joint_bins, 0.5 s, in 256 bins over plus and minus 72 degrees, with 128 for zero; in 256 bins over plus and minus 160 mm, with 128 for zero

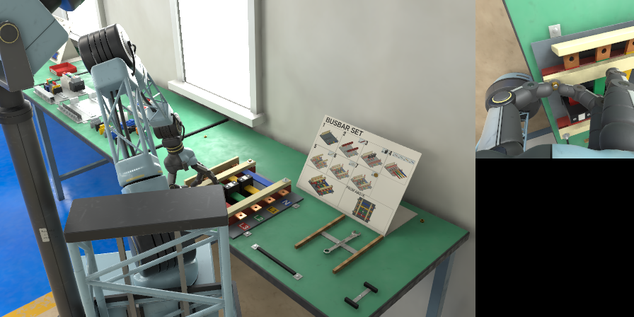R joints -20 37 -27 114 11 29 59, 673 -73 70, 6 -19 -98, 33 -92 20, 8, tips 0 -16 158, 30 102 174, 0 15 160, -30 95 176. Torso joints 481. Base. Camera -882 -93 1066, 86 -9 -49, -13 -99 -4

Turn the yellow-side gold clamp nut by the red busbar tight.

157 120 159 135 112 113 67 22 128 126 128 128 132 126 128 130 128 128 132 126 128 128 128 128
